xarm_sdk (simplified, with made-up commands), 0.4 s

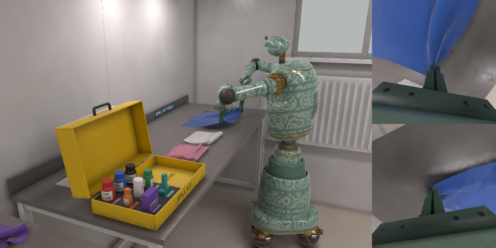R 374 -123 71, 12 0 -99, 10 100 1, 3. L 413 200 60, 14 0 -99, -99 -1 -14, 3. Base. Camera -260 2138 667, 41 -86 -30, -90 -43 -1
right.set_servo_cartesian([373.9, -123.1, 71.0, 179.5, 6.6, 174.5])
right.set_gripper_position(23)
left.set_servo_cartesian([413.0, 200.4, 60.2, -172.0, 0.0, -89.2])
left.set_gripper_position(20)
base.move(0.0, 0.0, 0.0)

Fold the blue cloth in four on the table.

right.set_servo_cartesian([318.2, -123.0, 45.2, 179.8, 1.0, 174.3])
right.set_gripper_position(13)
left.set_servo_cartesian([363.9, 200.3, 41.1, -177.8, 0.1, -89.2])
left.set_gripper_position(0)
base.move(0.0, -0.2, 0.0)
